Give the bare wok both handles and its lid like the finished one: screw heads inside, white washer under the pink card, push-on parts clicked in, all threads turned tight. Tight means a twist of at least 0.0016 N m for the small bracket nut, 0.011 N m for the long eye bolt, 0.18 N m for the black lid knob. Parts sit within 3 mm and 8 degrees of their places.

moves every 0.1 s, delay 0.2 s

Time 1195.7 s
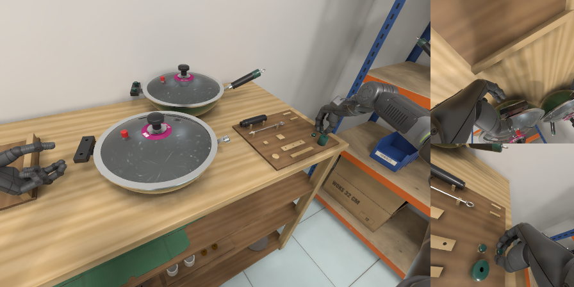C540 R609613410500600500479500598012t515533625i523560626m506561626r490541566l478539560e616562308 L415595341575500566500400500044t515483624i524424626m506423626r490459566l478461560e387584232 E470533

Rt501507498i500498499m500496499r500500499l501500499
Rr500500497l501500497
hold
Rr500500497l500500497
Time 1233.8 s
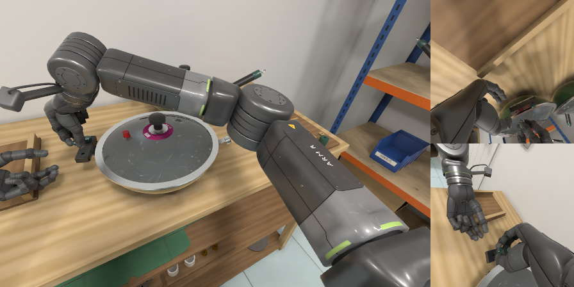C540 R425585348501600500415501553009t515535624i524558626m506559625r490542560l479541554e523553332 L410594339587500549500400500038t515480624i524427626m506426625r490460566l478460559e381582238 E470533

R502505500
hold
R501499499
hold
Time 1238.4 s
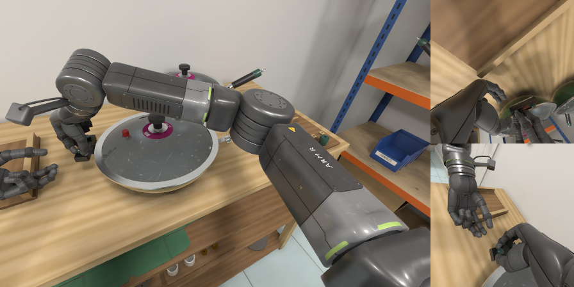C540 R426590348501600500415500553009t514535624i524557625m506559625r490541559l478541553e524555332 L410593339587500549500400500038t515480624i524427626m506426625r490460566l478460559e381581238 E470533

Rt500498500i500502500m500502500
Rt500498500i500503500m500503500
Rt500497500i500504500m500503500
Rt501492500i500510500m500506500r500500502l500500502
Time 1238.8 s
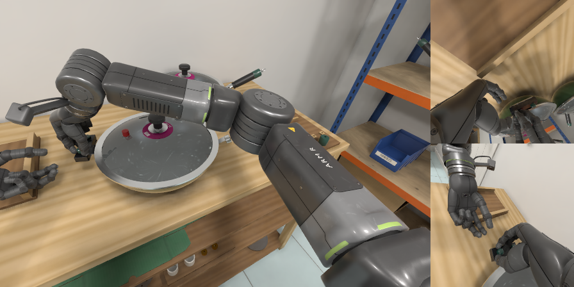C540 R426590348501600500415501553012t514533624i524558625m506561625r490541559l478541553e525555332 L410593339587500549500400500038t515480624i524427626m506426625r490460566l478460559e381581238 E470533

Rt501491500i500511500l501498503
Rt501491500i500505500l501498503
Rt500497500r500500502l501499503
Rt500501500m501502501l500500502
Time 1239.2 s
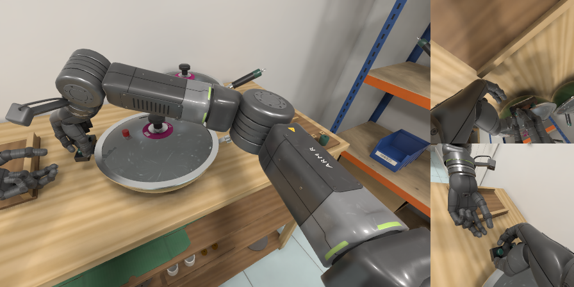C540 R426590348501600500415501553027t515526624i524569625m506566625r490541561l479539556e525555332 L410593339587500549500400500038t515480624i524427626m506426625r490460566l478460559e381581238 E470533

Rt500503500i500499500m501502501r500500502l500500502
Rr500500502
Rm500503501r500500502l500500502
Rr500500502
hold
Rr500499501
hold
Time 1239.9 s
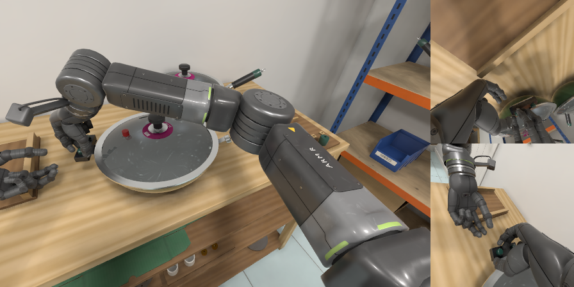C540 R426590348501600500415501553026t515526624i524567625m506567625r490541565l479539560e525555332 L410593339587500549500400500038t515480624i524427626m506426625r490460566l478460559e381581238 E470533

Rr500499501
R502496500
R502492499
R501481499
R501469499m500499499
R508462498500501501500
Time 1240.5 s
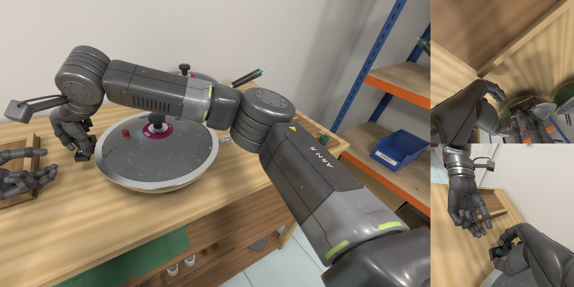C540 R426588348501600500415501553027t515526624i524567625m506569626r490540566l479539560e525555332 L410593339587500549500400500038t515480624i524427626m506426625r490460566l478460559e381581238 E470533

R521461494500503501500m500499500
R536469492500505500500e528484506
R549480489500507500500e540489508
R556489488500509500500e545494507
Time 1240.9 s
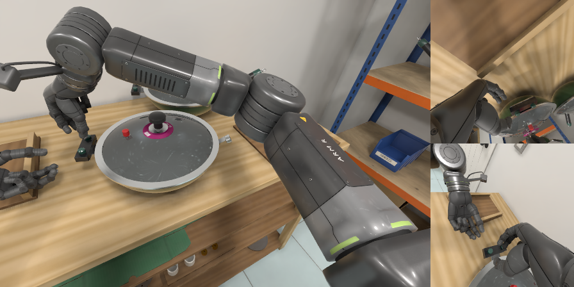C540 R431574346500600500417500555027t515526624i524567625m506568625r490540566l479539560e527548332 L410593339587500549500400500038t515480624i524427626m506426625r490460566l478460559e382581238 E470533

R557491487500510500500
R558492487500509499500
R557492488499509499500
R557494493499509500500 L504500502
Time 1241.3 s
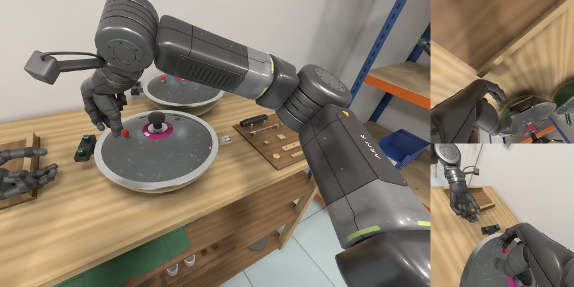C540 R453569341499600501425499566027t515526624i524567625m506568625r490540566l479539560e545545335 L410593339587500549500400500038t515480624i524427626m506426625r490460566l478460559e381581238 E470533

R557498501499509500500 L510501505
R557503510500509499500e551503490 L514501508
R556505516500510499500 L516501510
R554506519500509499500 L512501507
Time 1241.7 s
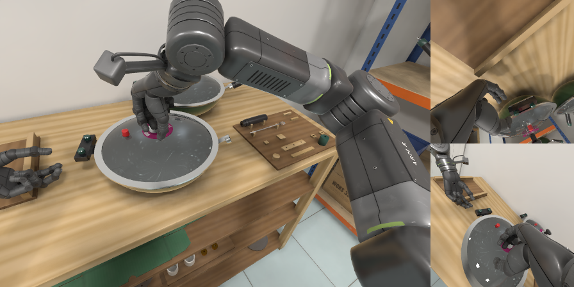C540 R477567339499600500434499575027t515526624i524567625m506568625r490540566l479539560e565546333 L413594341587500549500400500038t515480624i524427626m506426625r490460566l478460559e382582239 E470533

R553508521499509499500 L506501503
R553507522499509500500
R553507521500509500500
R553507520500509500500
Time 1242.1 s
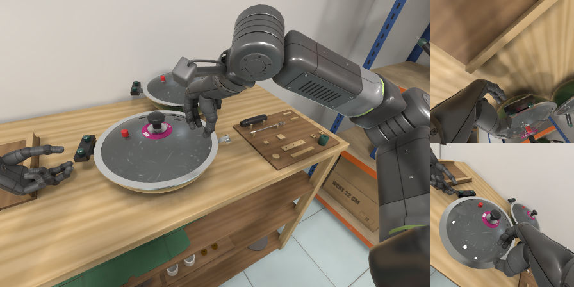C540 R499571347500600500445500583027t515526624i524567625m506568625r490540566l479539560e585549326 L416595343587500549500400500038t515480624i524427626m506426625r490460566l478460559e383582242 E470533

R553507521500509499500
R547506519500508499500
R536505514500507500500
R522502508
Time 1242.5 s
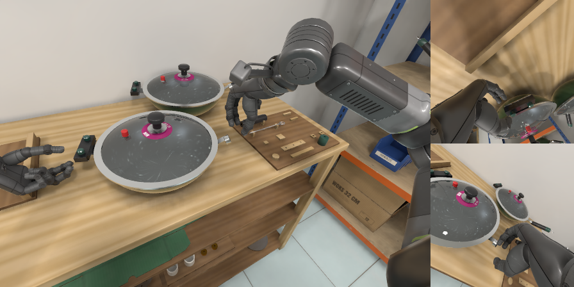C540 R522574356500600500456500590027t515526624i524567625m506568625r490540566l479539560e602554315 L416594343587500549500400500038t515480624i524427626m506426625r490460566l478460559e383582242 E470533

R509500503
R501499500501500499500
hold
hold
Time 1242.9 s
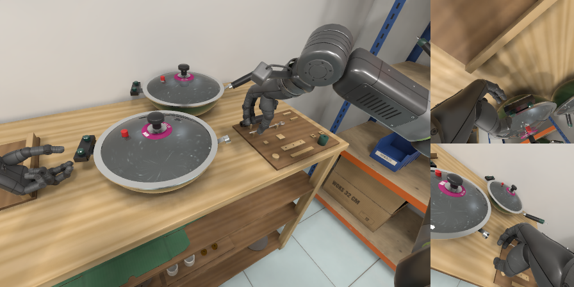C540 R534577360499600500457500590027t515526624i524567625m506568625r490540566l479539560e614556311 L420596340586500551500400500038t515480624i524427626m506426625r490460566l478460559e390584238 E470533

R500498498
hold
hold
hold
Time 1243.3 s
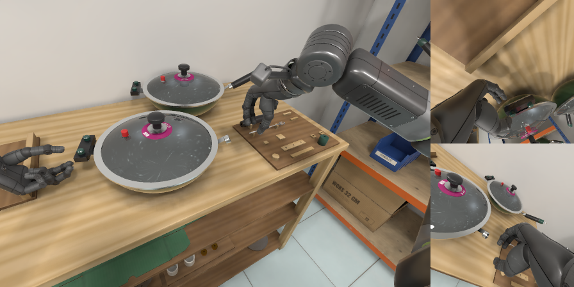C540 R530575359500600500460500592027t515526624i524567625m506568625r490540566l479539560e608555309 L416595343587500549500400500038t515480624i524427626m506426625r490460566l478460559e383582242 E470533

hold
hold
R498499498
hold
hold
R499498499
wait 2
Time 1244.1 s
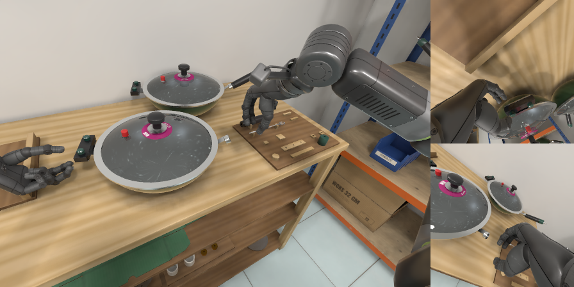C540 R530575359500600500460500592027t515526624i524567625m506568625r490540566l479539560e608555309 L416595343587500549500400500038t515480624i524427626m506426625r490460566l478460559e383582242 E470533

L502499500
L505499502
L509499504
L511499505500501500500
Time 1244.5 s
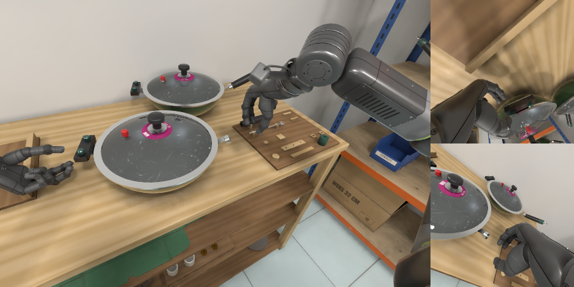C540 R530575359500600500460500592027t515526624i524567625m506568625r490540566l479539560e608555309 L416595344587500549500400500038t515480624i524427626m506426625r490460566l478460559e383582242 E470533

L512499505
L512499506
L510499505
L507499503
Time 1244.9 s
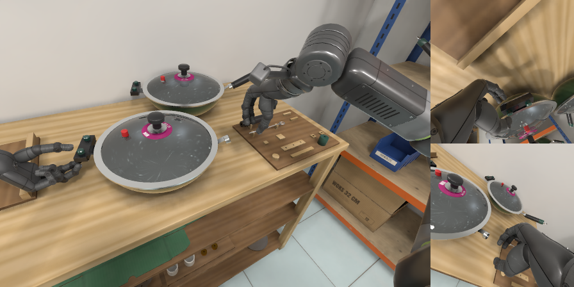C540 R530575359500600500460500592027t515526624i524567625m506568625r490540566l479539560e608555309 L421595346588500548500400500038t515480624i524427626m506426625r490460566l478460559e385583245 E470533

hold
hold
hold
Lt500496500i500506500m500505500
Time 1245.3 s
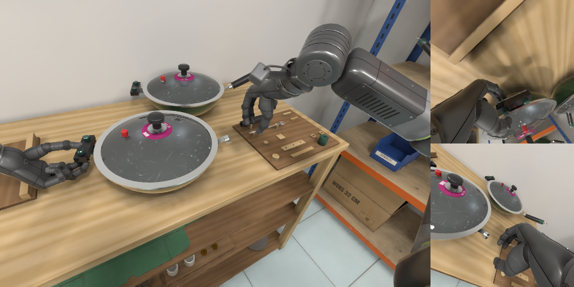C540 R533576359500600500458500591027t515526624i524567625m506568625r490540566l479539560e613556311 L428596345586500551500400500038t515480624i524427626m506426625r490460566l478460559e393584242 E470533

hold
Lt500496500i500506500m500505500
Lt500496500i500504500m500505500
Lm500504500
Lt500496500i499501499
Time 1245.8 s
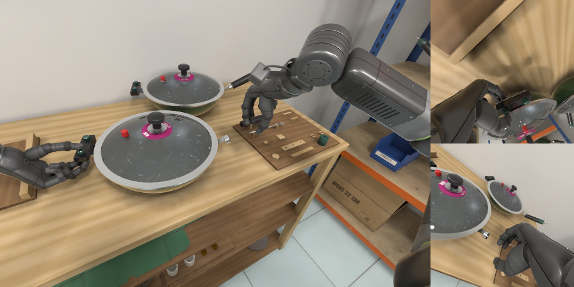C540 R530575359500600500460500592027t515526624i524567625m506568625r490540566l479539560e608555309 L424595348588500548500400500029t515476624i524433626m506431625r490460566l478460559e386583246 E470533

Lt500497499i499504499
Lt501489497i499508498m500506498r500500498l501500499
Lt502479494i498513497m500511496r500500497l501500497
Lt502474491i498516495m499513494r500500497
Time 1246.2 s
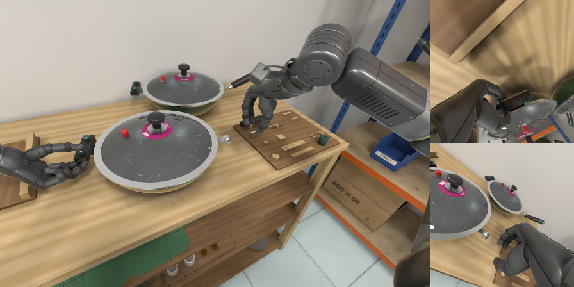C540 R530575359500600500460500592027t515526624i524567625m506568625r490540566l479539560e608555309 L424595348588500548500400500025t515474624i524434625m506434626r490460566l478460559e386583246 E470533

Lt502475491i498515495r500500497l500500498
Lt502478492m499512495r500500497l500500498
Lt502481494i498513496m500511496r500500497l500500498
Lt500500501i499500500m501500501r500500502l500500502
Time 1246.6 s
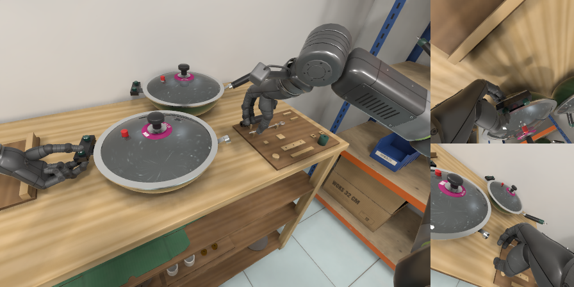C540 R533576359500600500458500591027t515526624i524567625m506568625r490540566l479539560e613556311 L428596345586500551500400500020t515471624i524436625m506435625r490460562l479460556e393584242 E470533

Li500501500r500500504
Li500501500
Lt500498500m500502499r500500502l500500502
Lt500497500i500503499m500503499r500500502
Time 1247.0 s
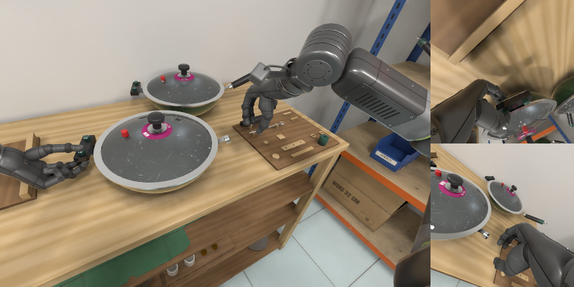C540 R530575359500600500460500592027t515526624i524567625m506568625r490540566l479539560e608555309 L424595348588500548500400500023t515472625i524434626m506434626r490460563l479460557e386583246 E470533

hold
Lt500503499i500498499m500498499l500501501
Lt500510499i499491499m500491499
Lt500513499i499488499m500488499
Lt500508500i500492500m500492500
Lm500498500
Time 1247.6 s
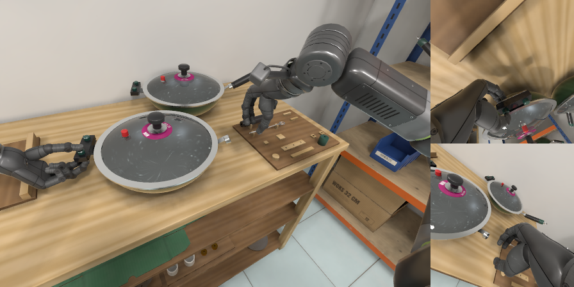C540 R530575359500600500460500592027t515526624i524567625m506568625r490540566l479539560e608555309 L424595348588500548500400500030t515475624i524431625m507431625r490460566l478461560e386583246 E470533

Lt500499500i500501500
Li500501500
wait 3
L495499496
L488499492
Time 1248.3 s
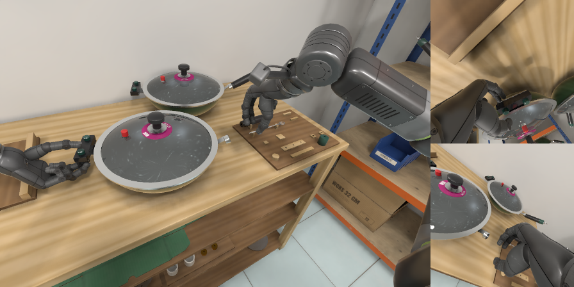C540 R530575359500600500460500592027t515526624i524567625m506568625r490540566l479539560e608555309 L424595348588500548500400500044t515482624i524424625m507424625r490460566l478461560e386583246 E470533

L478497486
L472494481500499500500
L478491471500498500500e483497471
L488489462500496500500
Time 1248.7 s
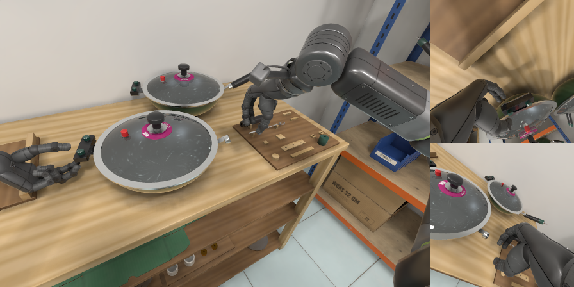C540 R533577359500600500458500591027t515526624i524567625m506568625r490540566l479539560e613556311 L422595341586500551500400500044t515482624i524424625m507424625r490460566l478461560e392584240 E470533

L501489455500494500500
L510490451500493500500
L515491449501492500500
L515492450501492500500
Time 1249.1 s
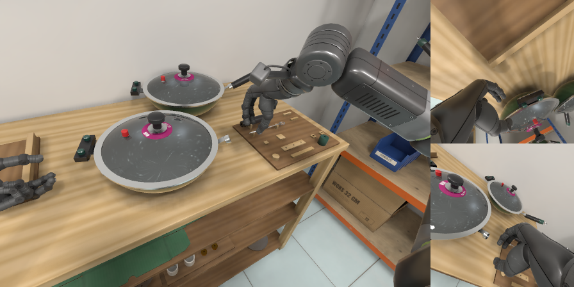C540 R530575359500600500460500592027t515526624i524567625m506568625r490540566l479539560e608555309 L414590329584500554500400500044t515482624i524424625m507424625r490460566l478461560e377583228 E470533

L515491451500493499500
L515491452500493499500
L512493461500495500500
L509495471500496500500
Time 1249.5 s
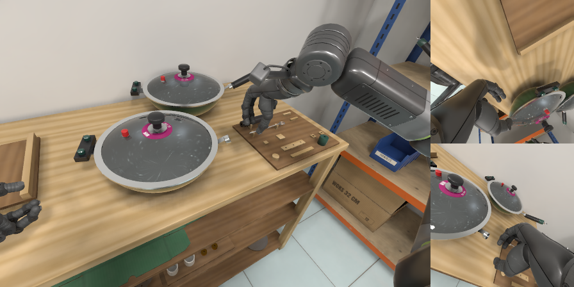C540 R529575360500600500460500592027t515526624i524567625m506568625r490540566l479539560e608555309 L419587309577500564500400500044t515482624i524424625m507424625r490460566l478461560e371581205 E470533

L505497485
hold
hold
hold
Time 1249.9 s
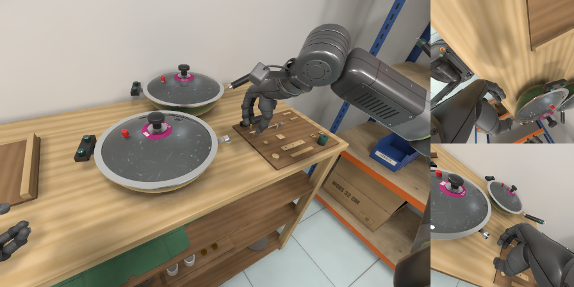C540 R529575360500600500460500592027t515526624i524567625m506568625r490540566l479539560e608555310 L422586299573500568500400500044t515482624i524424625m507424625r490460566l478461560e370576192 E470533

R500499499
L500498499
R500495499e500496499 L500495499e500495499
R501489498e500492499 L500489499e502492499
R501482498e499488499 L500483499e503488499
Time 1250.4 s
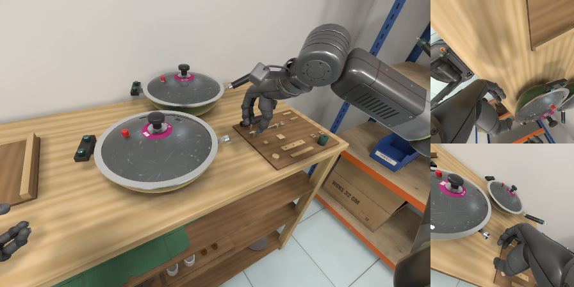C540 R529575360500600500460500592027t515526624i524567625m506568625r490540566l479539560e608555310 L422586299573500568500400500044t515482624i524424625m507424625r490460566l478461560e370576191 E470533

R501478498e499484499 L501478498501500500500e504485500
R500473499e497483500 L500473499e504483501
R500472499e497482501 L500473499e504482501
R499476499e498482500 L500476499e504481501
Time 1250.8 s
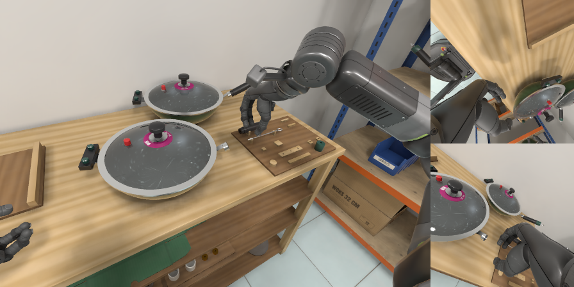C539 R529571361500600501457499590027t515526624i524567625m506568625r490540566l479539560e608552314 L424581296571499571500400499044t515482624i524424625m507424625r490460566l478461560e378574187 E470533

R500477500e498482499 L500477500e504481501
R500478500e499482499 L500478500e504481501
R500477500e499480498 L500477500e503480501
R500480500e499482498 L500480499e503482500
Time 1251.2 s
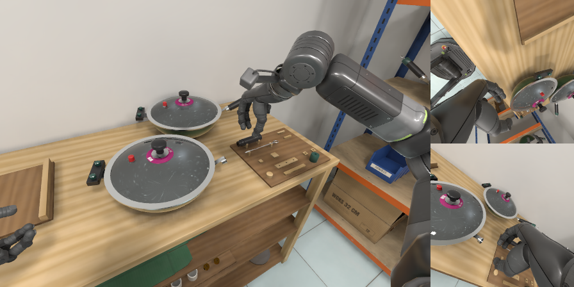C537 R526575363500600500458500591027t515526624i524567625m506568625r490540566l479539560e604559315 L420585300572499570500400499044t515482624i524424625m507424625r490460566l478461560e373580192 E470533

R499480500e499483499 L500480499e503482500
R499478500e498483500 L499479500e503481501
R500478500e498482499 L499479500e503481501
R500479499e499482499 L500478500e503481501
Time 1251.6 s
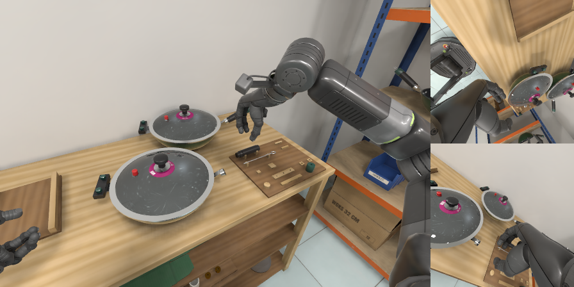C535 R524572369500600500457500590027t515526624i524567625m506568625r490540566l479539560e602557322 L419582305571499570500400499044t515482624i524424625m507424625r490460566l478461560e375578196 E470533

R500478499e498482500 L500478500e502480501
R499478500e498483501 L500479500499500500500e502481501
R499479500e497484501 L500479499e502482501
R500478500e497484501 L500478500e502482501
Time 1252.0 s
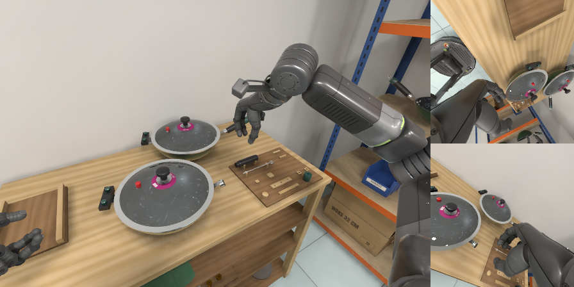C534 R521574371500600500458500591027t515526624i524567625m506568625r490540566l479539560e597560323 L415584308572499570500400499044t515482624i524424625m507424625r490460566l478461560e370581200 E470533

R500482499e498485500 L500482500e502484500
R500487499e499488499 L500487499e503487499
R500493499e498495500 L499493499
hold
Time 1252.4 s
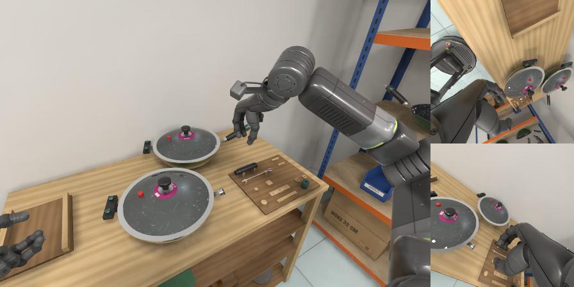C533 R519572373500600500458500591027t515526624i524567625m506568625r490540566l479539560e594561325 L414583309571500570500400500044t515482624i524424625m507424625r490460566l478461560e371581201 E470533

hold
R500498499
hold
hold
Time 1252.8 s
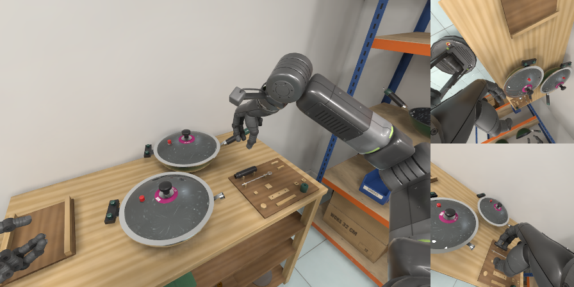C533 R524579375500600500458500591027t515526624i524567625m506568625r490540566l479539560e599568327 L418590313572500569500400500044t515482624i524424625m507424625r490460566l478461560e375587205 E470533

B501495497
B501485492
B502472484
B503460478
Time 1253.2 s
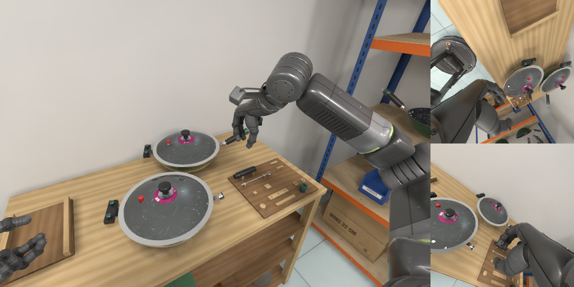C533 R525579376500600501459500591027t515526624i524567625m506568625r490540566l479539560e599568327 L418590313572500569500400500044t515482624i524424625m507424625r490460566l478461560e375587205 E470533

B504451473
B504447471
B504447470
R497497497500500500500 B504450472
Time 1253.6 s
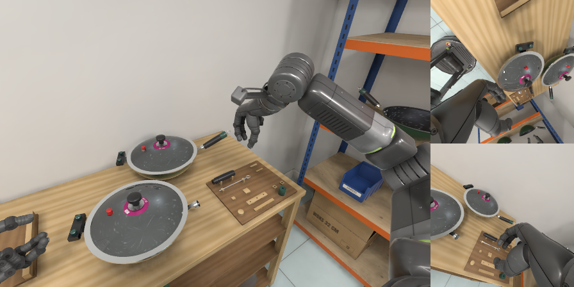C533 R531578379500600500459500591027t515526624i524567625m506568625r490540566l479539560e602566328 L425588317573500569500400500044t515482624i524424625m507424625r490460566l478461560e378586206 E470533

B503458477
R497497496 B502469483
B501482490
hold
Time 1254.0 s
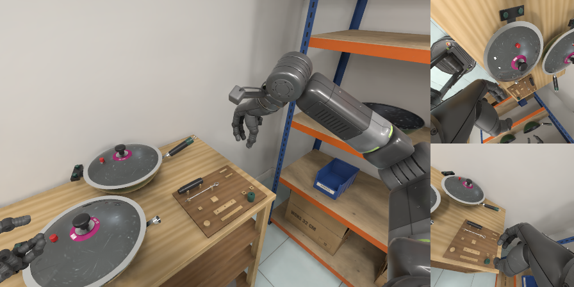C533 R522578372500600500459500591027t515526624i524567625m506568625r490540566l479539560e594567323 L416588309572500569500400500044t515482624i524424625m507424625r490460566l478461560e371586199 E470533

hold
hold
hold
hold
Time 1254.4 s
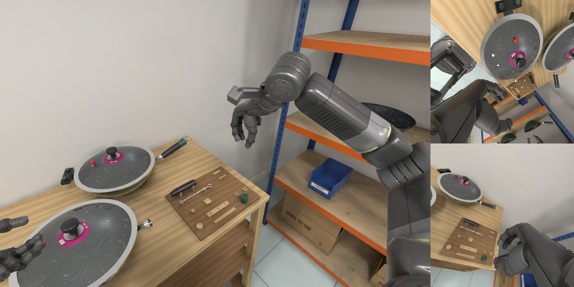C533 R517577371500600500458500591027t515526624i524567625m506568625r490540566l479539560e593566324 L412588307571500570500400500044t515482624i524424625m507424625r490460566l478461560e371585198 E470533

hold
hold
hold
hold
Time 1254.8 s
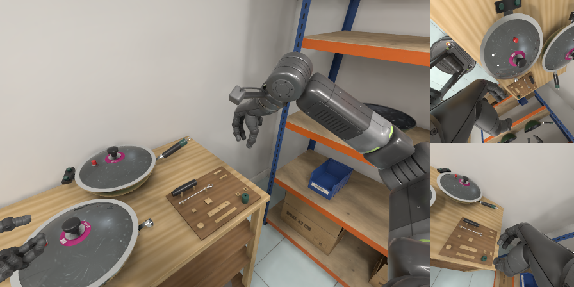C533 R519578373500600500458500591027t515526624i524567625m506568625r490540566l479539560e594566325 L414588310572500570500400500044t515482624i524424625m507424625r490460566l478461560e370586202 E470533

hold
E506513
E517537
E528560
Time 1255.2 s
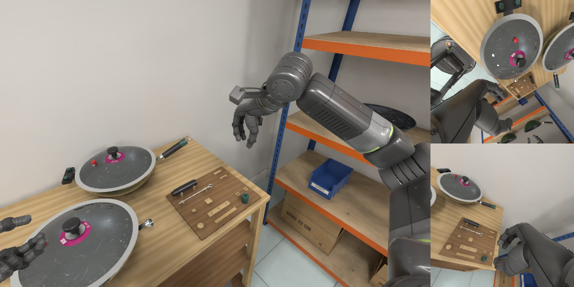C533 R519578373500600500458500591027t515526624i524567625m506568625r490540566l479539560e594566325 L413588310572500570500400500044t515482624i524424625m507424625r490460566l478461560e371585202 E470533

E531566
E524550
hold
hold
